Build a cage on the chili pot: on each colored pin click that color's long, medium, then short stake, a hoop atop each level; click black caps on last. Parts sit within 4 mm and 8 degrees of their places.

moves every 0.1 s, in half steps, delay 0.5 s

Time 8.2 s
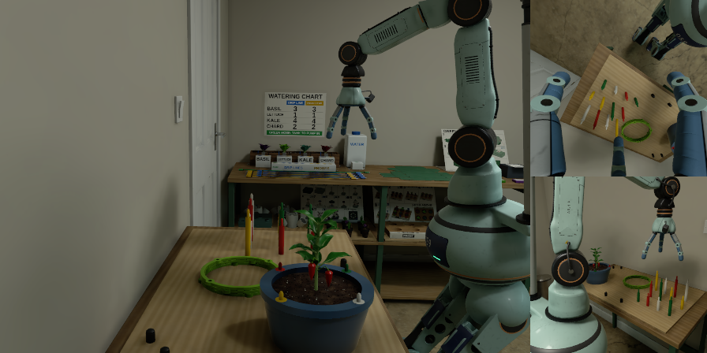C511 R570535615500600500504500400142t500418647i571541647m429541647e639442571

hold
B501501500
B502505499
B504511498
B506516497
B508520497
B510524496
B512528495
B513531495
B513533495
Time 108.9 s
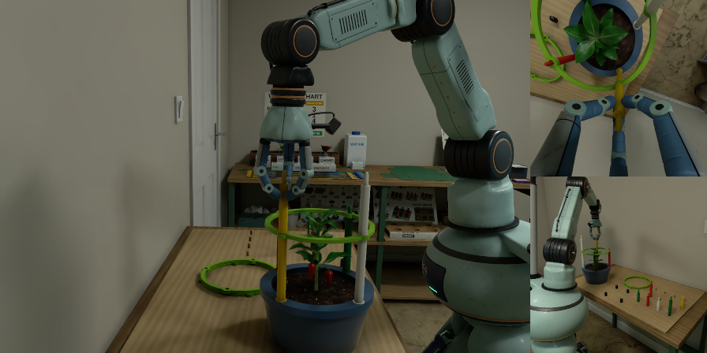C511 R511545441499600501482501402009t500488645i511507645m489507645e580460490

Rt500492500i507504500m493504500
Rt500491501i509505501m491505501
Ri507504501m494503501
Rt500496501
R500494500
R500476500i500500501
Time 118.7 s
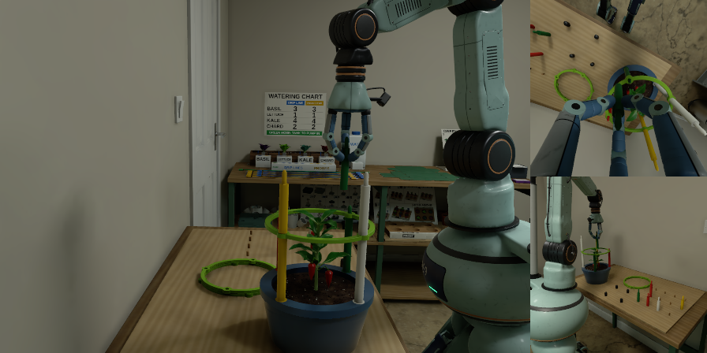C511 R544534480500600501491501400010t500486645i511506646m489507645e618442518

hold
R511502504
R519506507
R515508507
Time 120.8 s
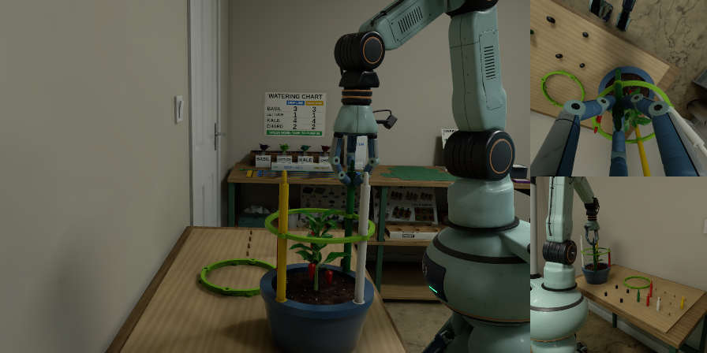C511 R547545476500600500491500400010t500487645i510506645m489506645e614443516

Rt500497500i503502500m497502500
Rt500495499i504502499m496502499
Rt500490500i510505500m492505500
Rt500492501
Ri506503501
R500494500
R500478500m499501501
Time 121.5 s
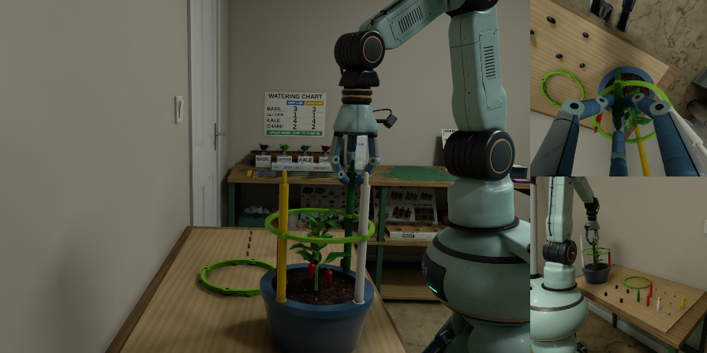C511 R547544476500600500491500400015t500484646i513508646m486508646e614443516

R500454502
R498426510
R493420529
R480442564
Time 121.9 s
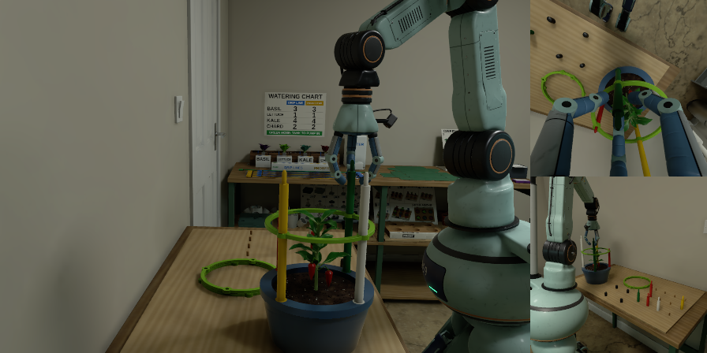C511 R547544476500600500491500400032t500475646i521512646m479512646e614443516

R469474592
R465500603
R465518603
R466530600
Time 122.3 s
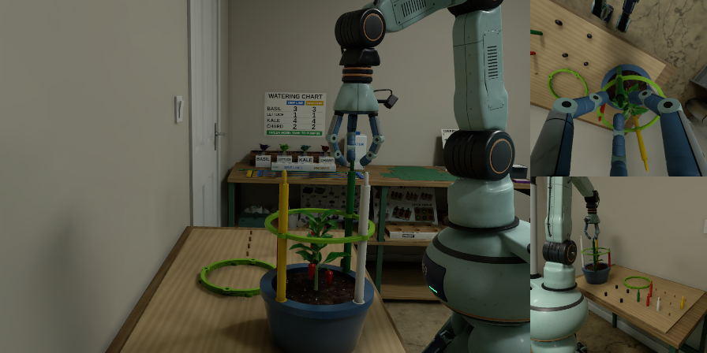C511 R546530479499600499491499400034t500475647i521512646m478513647e620442519

R466538600
R468544598
R468550596
R469556594
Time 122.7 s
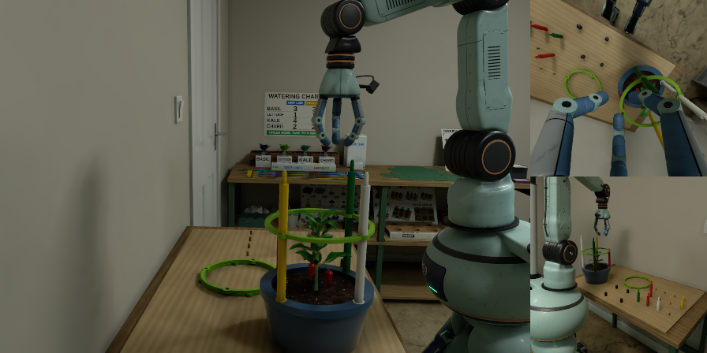C511 R539528500500600499491499400034t500475647i521512646m478513647e621442518

R469560592
R470564590
R472568588
R473572584
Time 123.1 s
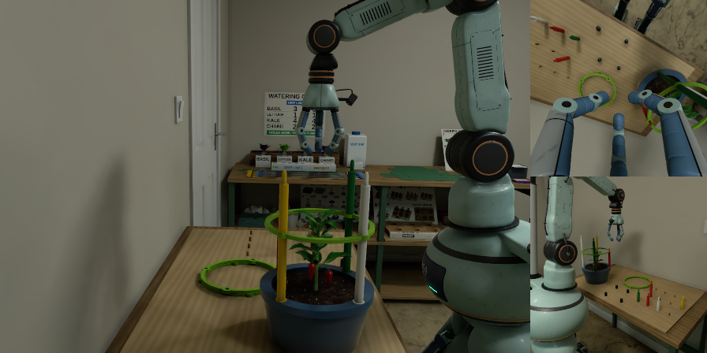C511 R533536519500600498491499400034t500475647i521512646m478513647e616443517

R473574581
R474576579
R474580577
R476584575
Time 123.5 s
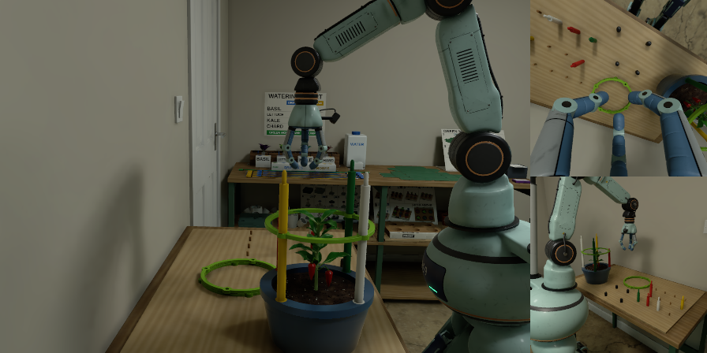C511 R527549539501600499491499400034t500475647i521512646m478513647e603445520

R478584567
R482578556
R486568542
R491550525504500503500
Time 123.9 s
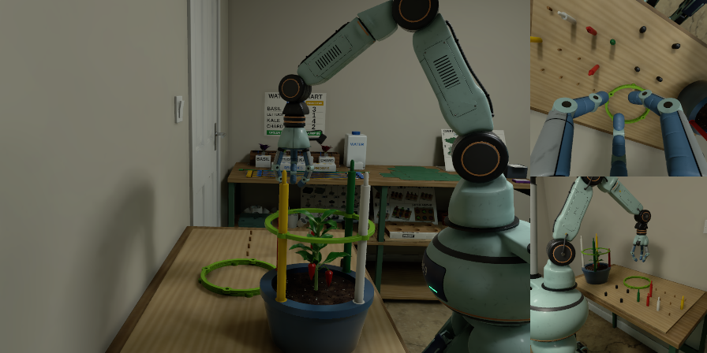C511 R521564556501600499491499400034t500475647i521512646m478513647e589452528

R496534511
hold
hold
R500500500500500500500
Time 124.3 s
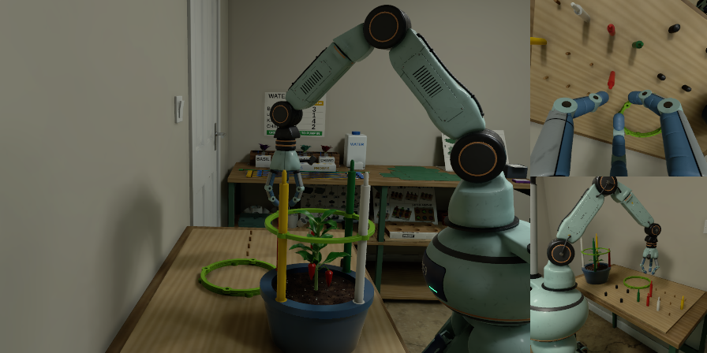C511 R516583571501600499491499400034t500475647i521512646m478513647e574463540

hold
R500506500
R500522500
R500540500
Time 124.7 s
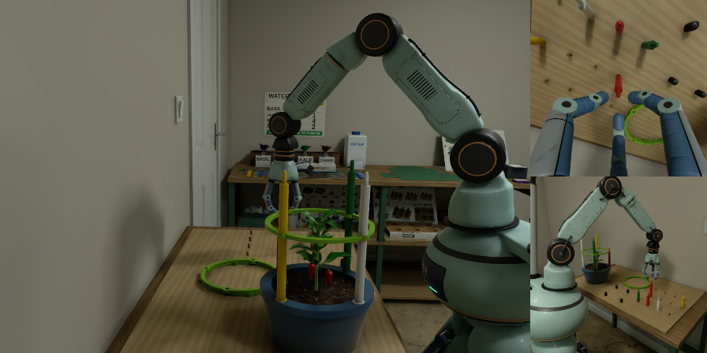C511 R516587572500600500491500400034t500475647i521512646m478513647e571466541

R500556500
R500560500t500502499i498499499m502498499
R500550500t500505498i494496497m507495497
R500534500t500508500i493496500m507496500
R502516500t500501500i498499500m503499499
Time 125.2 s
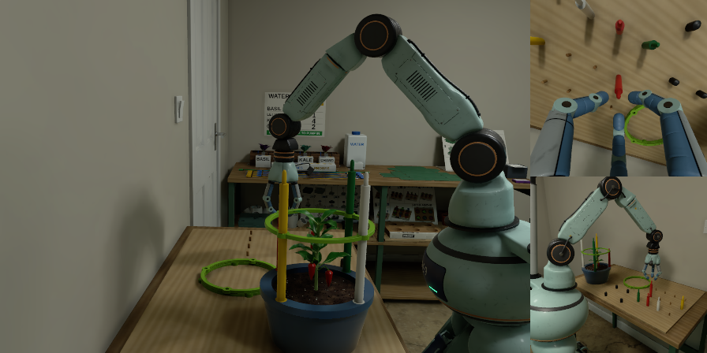C511 R516590572500600500491500400034t500475647i521512646m478513647e570467542

R502506500t500507497i490495496m510494495
Rt500503501i497499501m503498501
Rt500502502i499500502m500500502
Rt500499501i500500501m499501501
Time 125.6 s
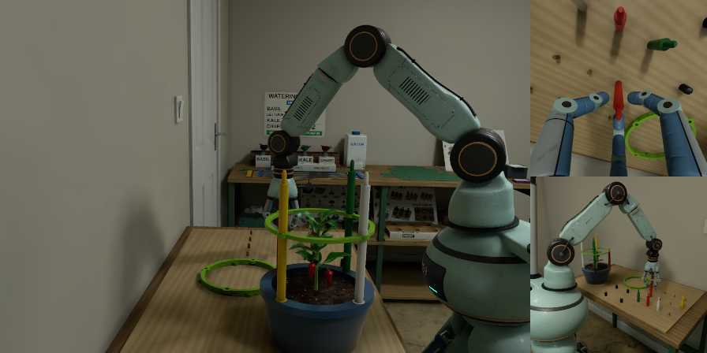C511 R516602572500600500491500400026t500478645i518510645m482510645e564474545

Rt500509495i487492493m513493493
Rt500519489i476486484m523486484
Rt500520490i476486484m524486484
Rt500519490m522487485
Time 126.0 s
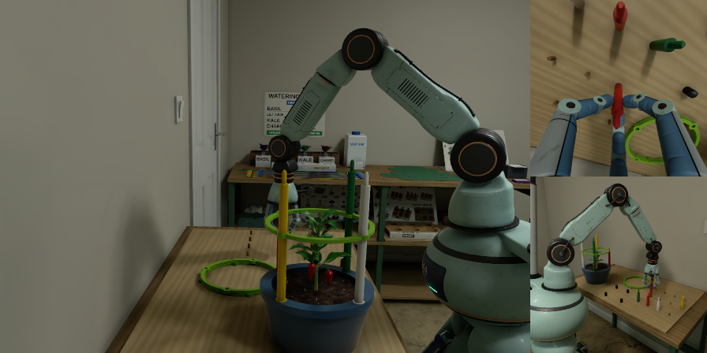C511 R516604572500600500491500400014t500483646i512508645m488507645e564474545

Ri478487484
R500492500
R500476500
R499456492
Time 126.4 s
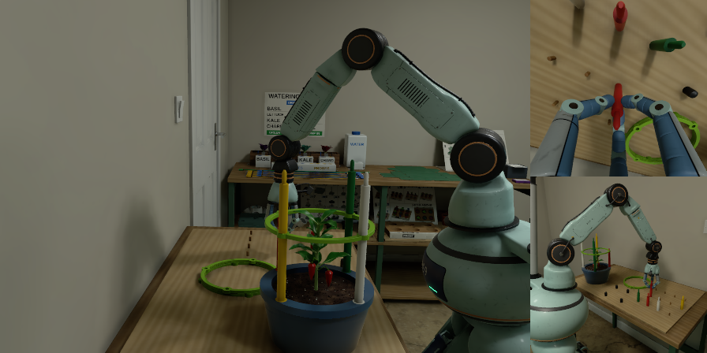C511 R516604572500600500491500400010t500485645i510506645m490506644e564474545

R498434475
R498420457
R496416442
R496420432
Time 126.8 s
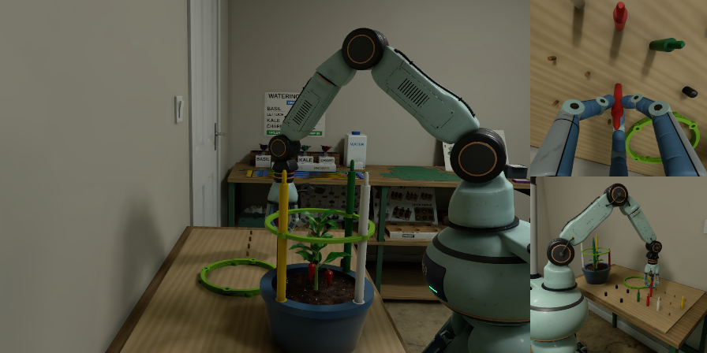C511 R516603572500600500491500400009t500485645i510506645m490506645e564473545

R495422428
R495422426
R496424422
R496428422
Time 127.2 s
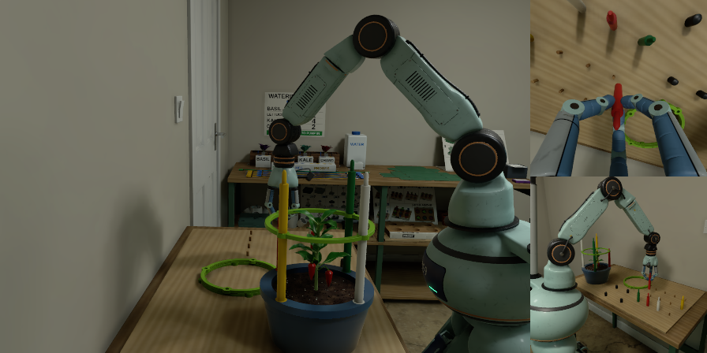C511 R516587566499600500491500400009t500485645i510506645m490506645e573463536

R494430420
R494432420
R495432418
R495434416
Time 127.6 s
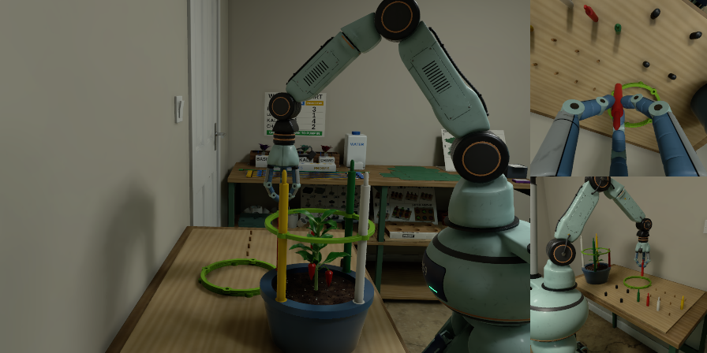C511 R514570550499600501491501400009t500485645i510506645m490506645e583455527

R493438413
R494442411
R494444409
R495446406
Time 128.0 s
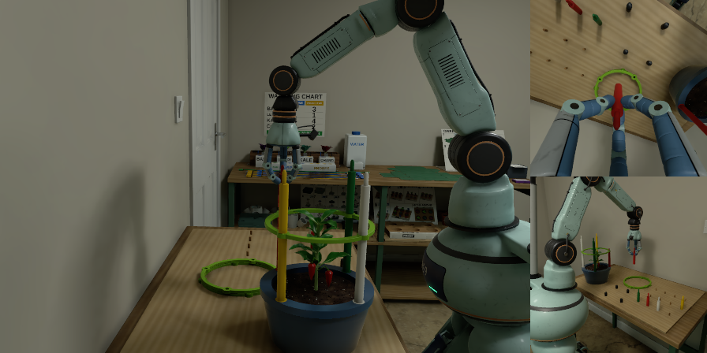C511 R513554532499600501491501400009t500485645i510506645m490506645e590450520

R493454405
R491462401
R492476399
R493494405
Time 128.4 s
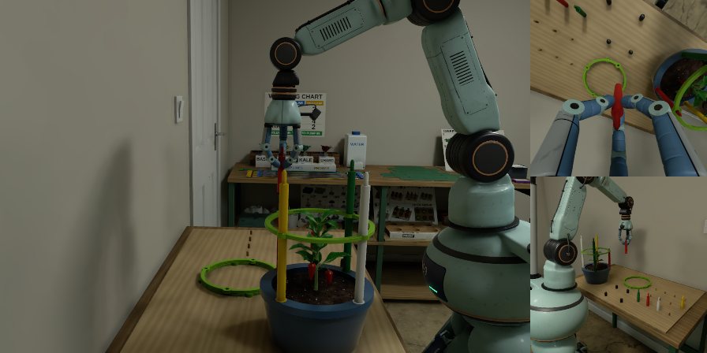C511 R512540513499600501491501400009t500485645i510506645m490506645e594448516

R496518422
R496534444
R497536471
R500526490498500500500
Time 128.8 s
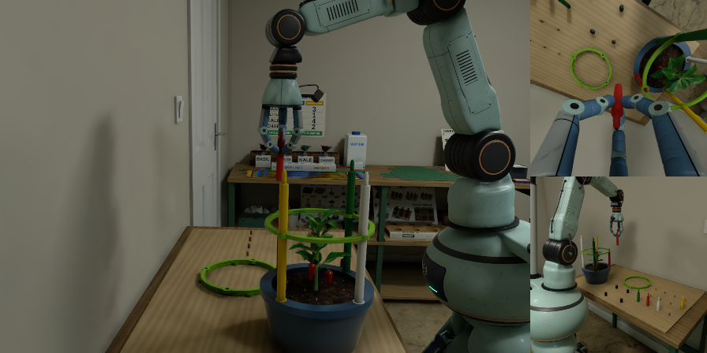C511 R511531494500600501491501400009t500485645i510506645m490506645e593449512

R500512500
hold
R500500500
hold
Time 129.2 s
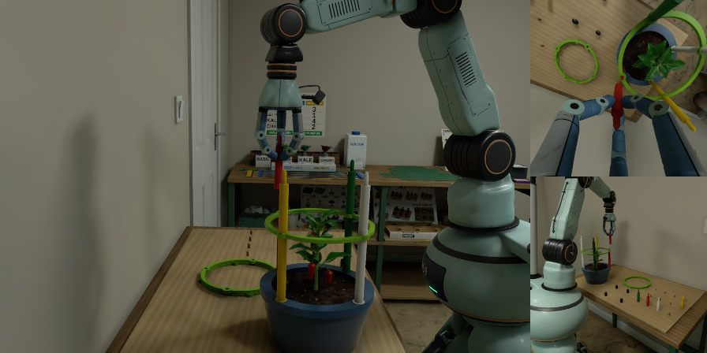C511 R509534477500600501491501400009t500485645i510506645m490506645e588452507

R504502501
R511504504502500498500
R515506505504500499500
R510510502m521486484
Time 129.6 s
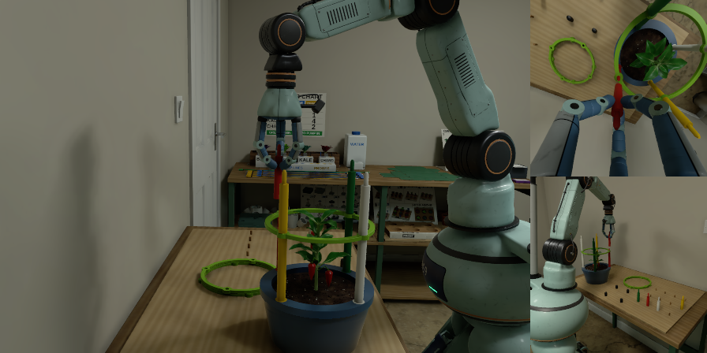C511 R509538475500600500491500400009t500485645i510506645m490506645e587452506

R504514501
R500518500
R500520502
R500522500
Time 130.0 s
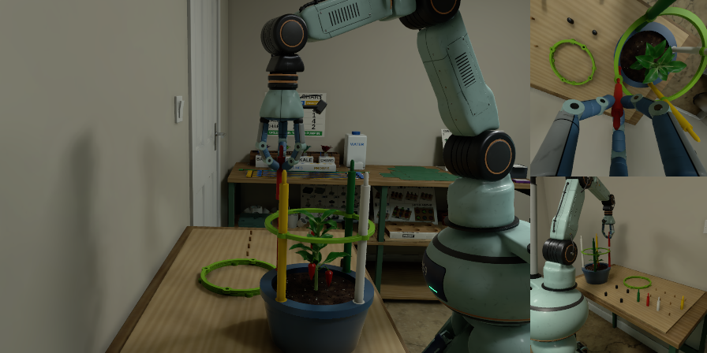C511 R511538476500600501491501400009t500485645i510506645m490506645e588452506

R500526500
R500528500
R500528500
Rm522487485
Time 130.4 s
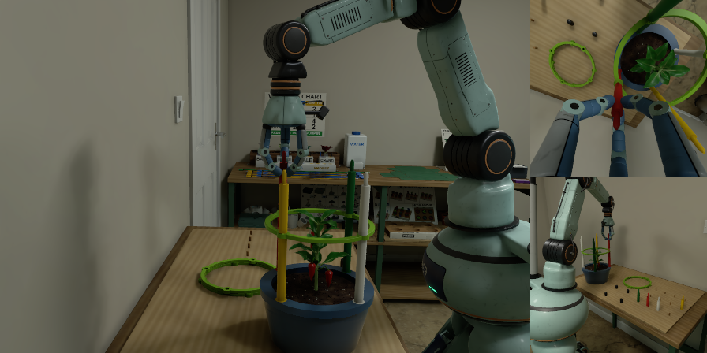C511 R512542476501600502491502400009t500485645i510506645m490506644e588452506

R500518500
R500504500
R500496500
R502496500
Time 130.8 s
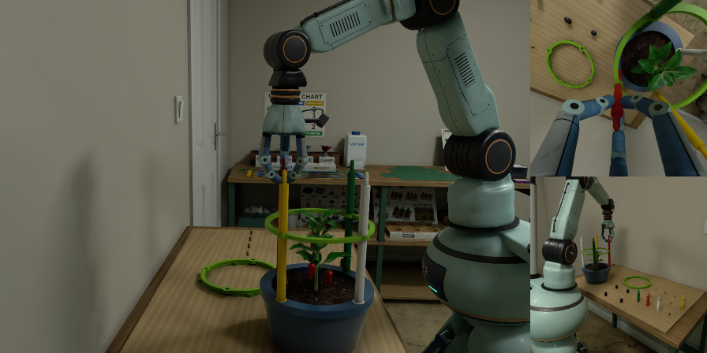C511 R512545476500600502491502400009t500486645i510506644m490506644e587452506

R502496500
hold
hold
Rt500515492i483490488m517490488
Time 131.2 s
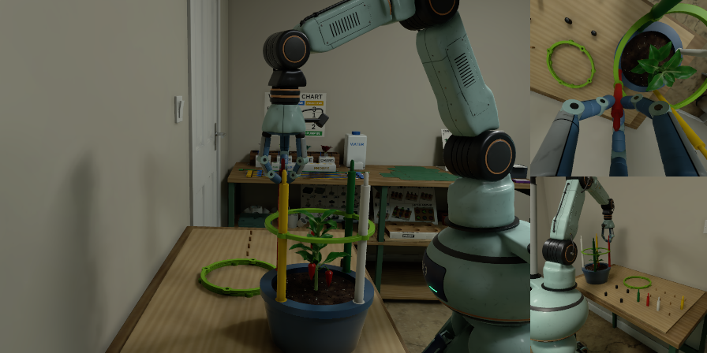C511 R512545476500600502491502400009t500485645i510506644m490506644e587453506

Rt500496502i500499500m501500500
Rt500456506i540523507m461523507
Rt500418491i569539497m432539497
Rt500418481i572541488m428541488
Rt500450479i552530478m448530478
Rt500479485i527516481m473516481
Rt500492493i513508488m487508488
hold
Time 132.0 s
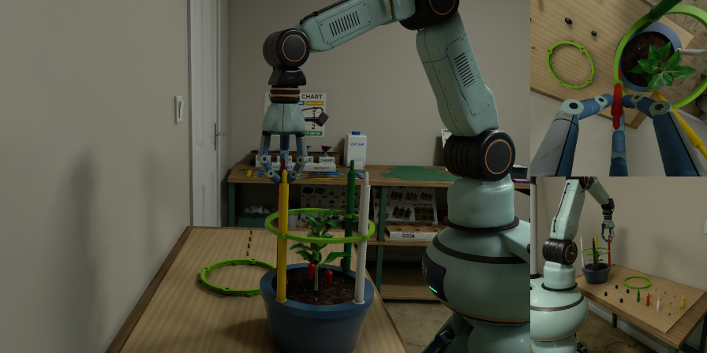C511 R512544476500600502491502400025t500475649i516509648m484510648e587452506

hold
Rt500498497
R500498500t500505504i494496504m506496504
R500482500t500512510i489493509m511493509
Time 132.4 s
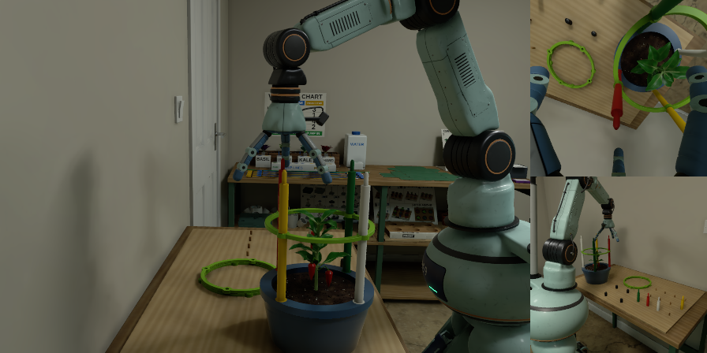C511 R512544476500600502491502400142t500400635i591553632m409553632e587452506

R500460502t500512510i489494508m511493508
R499434506t500512510i490495508m510494508
R493416517t500512508i488493509m511494508
R480424545t500512508i489494508m511494508
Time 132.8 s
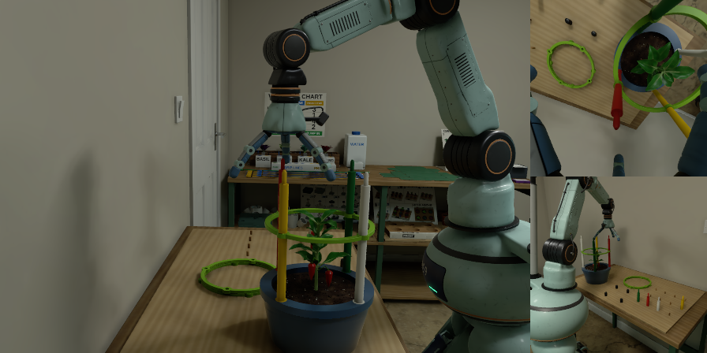C511 R512544476500600502491502400142t500391627i593554630m407554630e587452506

R464444575t500502501i496497502m503498502
R457480590500498500500t500509503i487492505m513493505
R454510595t500502501i498499501m503498502
R455538590500498500500
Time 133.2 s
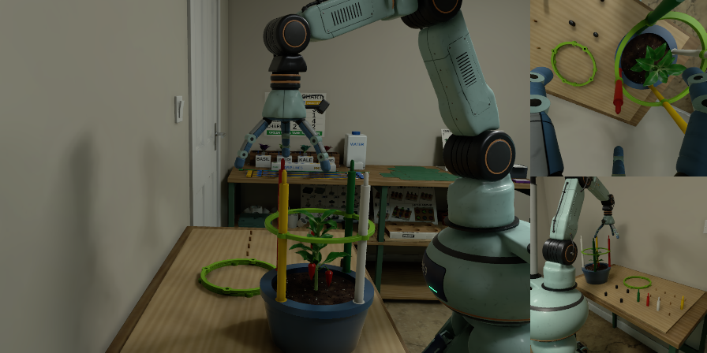C511 R511533477500600502491502400142t500406640i581547640m419546640e590451507

R461560580t500501501
R467578569502498500500t500506502i490494504m510494504
R471590560502498502500t500502501i501500500m500500499
R475596548500498502500i502501499m498501499
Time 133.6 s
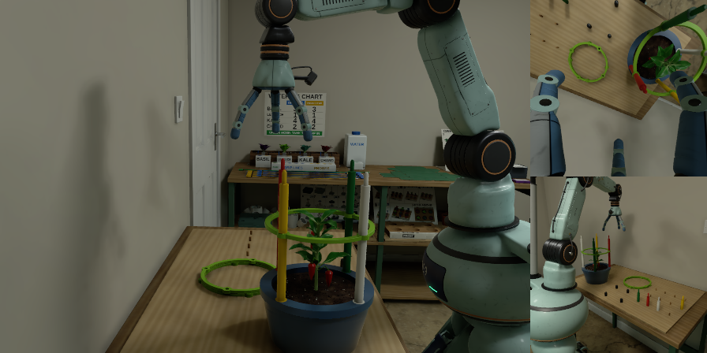C511 R505524491500600501492501400142t500414644i572541646m427542645e589451511

R478602543i505503498
R483602536502498502500
R486604530
R488606524500498500500
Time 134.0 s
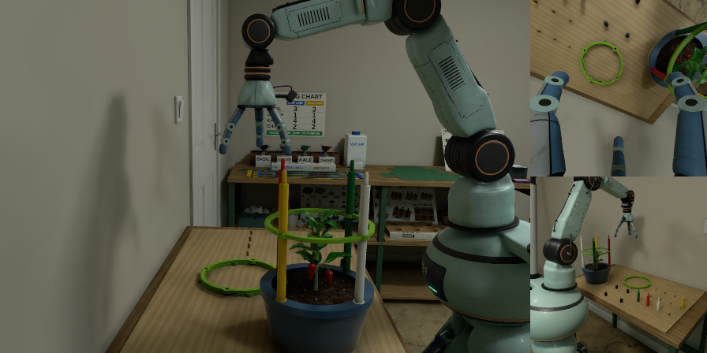C511 R496538511501600501494501400140t500420647i567539648m433538649e579456516

R488610520
R491608519500498502500
R493608515
R496604509500498502500
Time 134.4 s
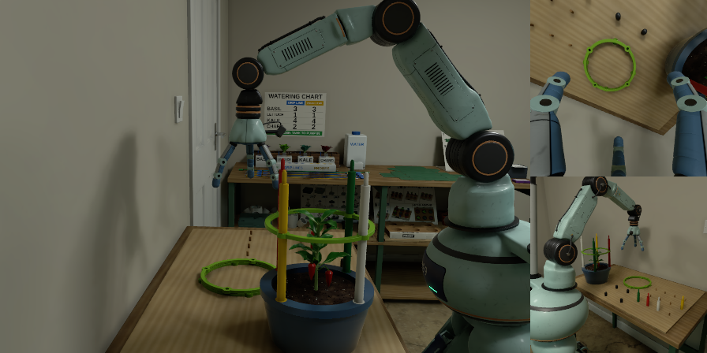C511 R492558519500600501495501400142t500418647i571541647m429541647e572461518

R497596508
R497580504
R498562502
R500534500
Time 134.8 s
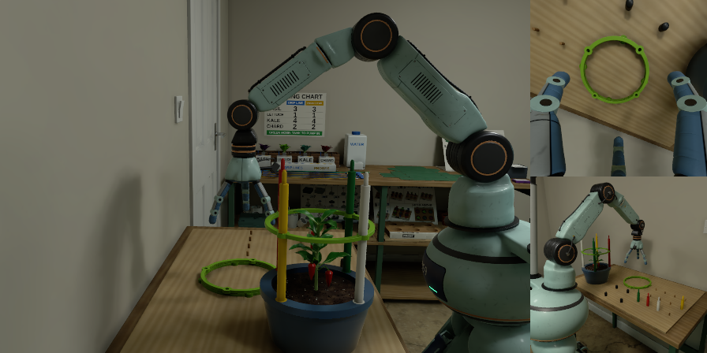C511 R489581524501600500497500400142t500418647i571541647m429541647e561471520

hold
hold
hold
R500518500
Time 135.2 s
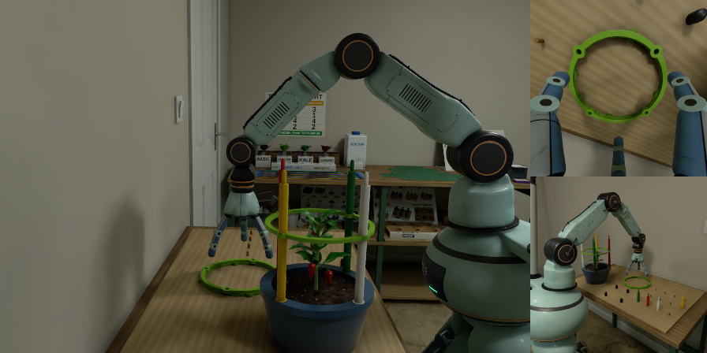C511 R488602525500600500498500400142t500418647i571541647m429541647e553481521

R500534502
R500540502
R500538500500498498500
R500532500
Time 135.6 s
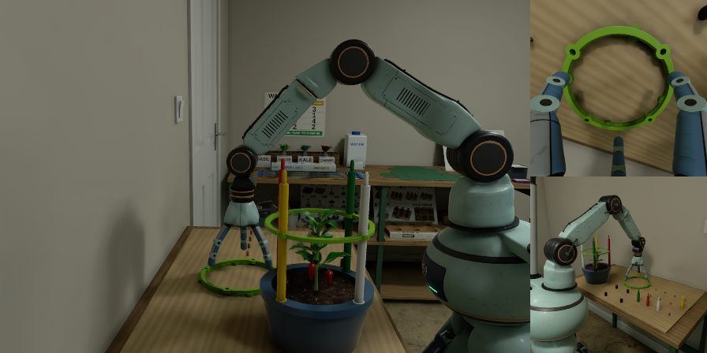C511 R488607525500600500498500400142t500418647i571541647m429541647e551484522

R500524500500500500500t500494497i505503497m495503497
R500514500i505503496m495503496
R500508500t500495497
R500504500
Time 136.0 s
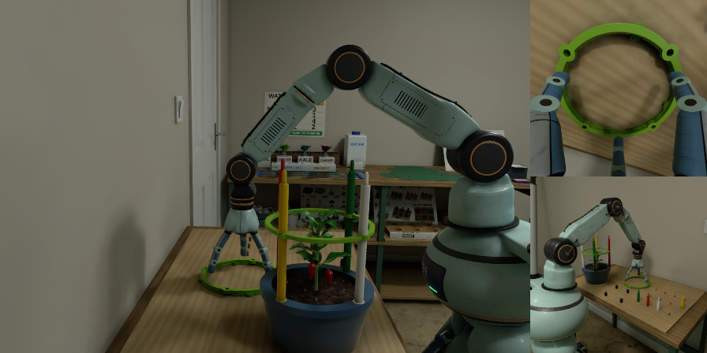C511 R488613526500600500498500400142t500418647i571541647m429541647e549487522

Ri502501499m498501499
R500502500t500499499m498502499
Rm497502499
Ri503502499
